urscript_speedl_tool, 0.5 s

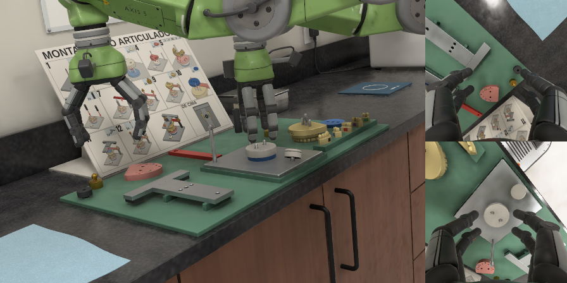R 55 250 1018, -1 100 1, 8 1 -100, 59, tips 18 -38 147, 18 38 146, -18 37 146, -18 -37 146. L -203 204 935, 1 100 0, -100 1 5, 83, tips 18 50 146, 18 -50 146, -18 -50 146, -18 50 146. Base. Camera 327, -3 25 97, 99 13 0

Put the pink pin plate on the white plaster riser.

speedl(in_tool([0.058, -0.056, -0.071, -0.01, 0.00, -0.23]), a=5) # right
rq_move(203) # right
set_thumb([0.000, 0.034, -0.004]) # right
set_index([0.000, -0.040, -0.006]) # right
set_middle([0.000, -0.042, -0.006]) # right
set_ring([0.000, 0.041, -0.006]) # right
speedl(in_tool([-0.173, -0.031, 0.102, 0.00, 0.00, 0.00]), a=5) # left
rq_move(86) # left
set_thumb([0.000, 0.000, 0.000]) # left
set_index([0.000, 0.000, 0.000]) # left
set_middle([0.000, 0.000, 0.000]) # left
set_ring([0.000, 0.000, 0.000]) # left
set_base([0.000, 0.000, 0.000])
